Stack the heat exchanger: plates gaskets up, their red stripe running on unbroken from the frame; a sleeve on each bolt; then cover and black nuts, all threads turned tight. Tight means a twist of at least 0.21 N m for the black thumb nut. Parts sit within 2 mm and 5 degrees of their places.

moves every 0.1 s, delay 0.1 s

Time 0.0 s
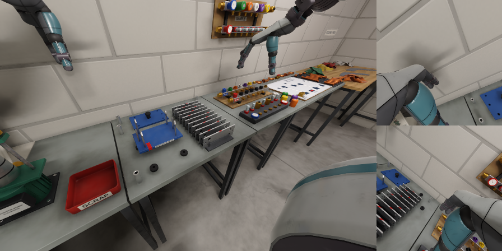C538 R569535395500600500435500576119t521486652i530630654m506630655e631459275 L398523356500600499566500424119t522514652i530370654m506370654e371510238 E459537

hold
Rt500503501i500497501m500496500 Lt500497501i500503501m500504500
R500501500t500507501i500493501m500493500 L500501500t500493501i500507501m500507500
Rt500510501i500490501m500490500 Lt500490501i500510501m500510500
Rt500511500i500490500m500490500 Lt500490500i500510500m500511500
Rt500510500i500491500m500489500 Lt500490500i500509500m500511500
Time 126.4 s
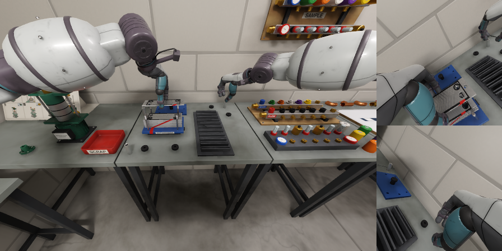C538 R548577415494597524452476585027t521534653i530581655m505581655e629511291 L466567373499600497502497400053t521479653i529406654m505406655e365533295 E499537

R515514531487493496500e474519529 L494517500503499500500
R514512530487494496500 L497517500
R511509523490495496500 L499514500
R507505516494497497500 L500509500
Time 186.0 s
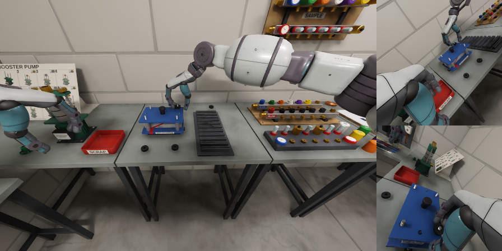C538 R482576385497600501405497532041t521517653i534576655m509579654e601527314 L406561311500600500473500404060t521482653i530402654m505402654e323538206 E499537

Rt500505500i499497499m501500500
R501501500500501500500t500511499i499495498m500499499
R501501500500512500500t501516498i499492498m500496498e504486496
R501501500500524500500t501517497i499490497m499493497
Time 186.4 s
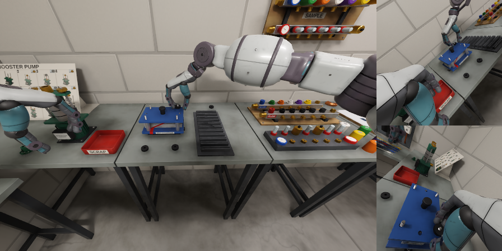C538 R482576385497600501408497539029t521527652i534574654m509578654e602525313 L406561311500600500473500404060t521482653i530402654m505402654e323538205 E499537

R501501500500531499500t501512498m500494498
R501501500500533500500t505514498i498489497m500491497
R501501500500533500500t510514498e497481497
R501501499500534500500t515514498e495501503
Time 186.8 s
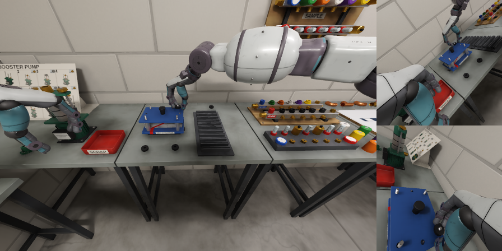C538 R482576385497600502430497571028t511527652i535573655m509578654e603516311 L406561311500600500473500404060t521482653i530402654m505402654e323538206 E499537

R501502499500539499500t519515499e488519510 Le500499499
R502502499500544499500t503506499m499491497
R502501499500547499500t496505499i498493498m499490497
R502501499500548499500t494504499
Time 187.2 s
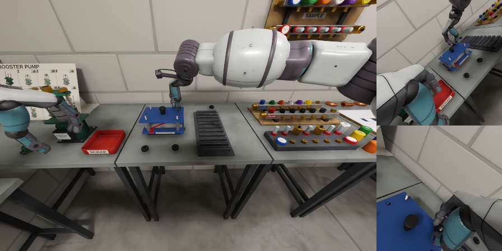C538 R481576385498600502489497599018t522536651i534569654m509580655e594518315 L406562311500600500473500404060t521482653i530402654m505402654e323538206 E499537

R503501499500548498500t497507498i498492498m499484495e454490514
R505501499500545498500i499494499e453484511
R505501498500529498500t502506499e468487506
Rt506507499i498495498m498484495e487494502
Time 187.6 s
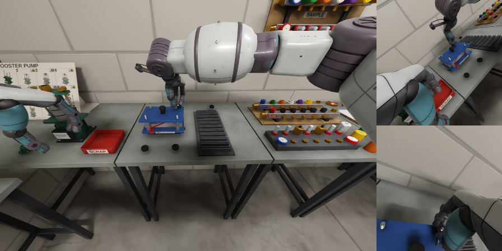C538 R481575385500600503545497589016t516537651i534564654m511581657e578513319 L406561311500600500473500404060t521482653i530402654m505402654e324538205 E499537

hold
Rm498484494
R507501496499502499500t502505499i499497499m499488496
Rt499501500i500499500m500496499
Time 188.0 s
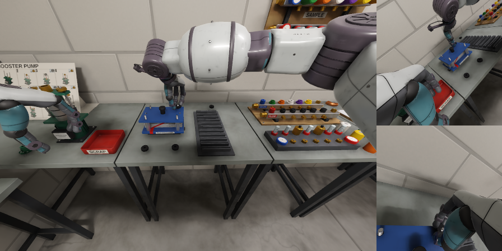C538 R481575385501600504546497588015t521538651i533564653m510581657e577512320 L406561311500600500473500404060t521482653i530402654m505402654e323538205 E499537

Rt498499500i500501500m500501500
Rt498498500
R507499497m499500500
R507492498t499498500i499500499m499500499
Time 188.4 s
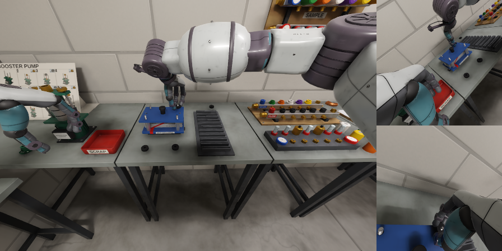C538 R481575385501600503547497588019t520536651i535567654m511584658e577512320 L406561311500600500473500404060t521482653i530402654m505402654e323538205 E499537

R509485501500499499500t500496500i499501499m500501499
R517483508500491500500t500492501i500508500m500505499
R524488517499482500500t501488501i499516500m499507498e533499490
R530500525499476500500t502487501i499516500m499507498e541506488
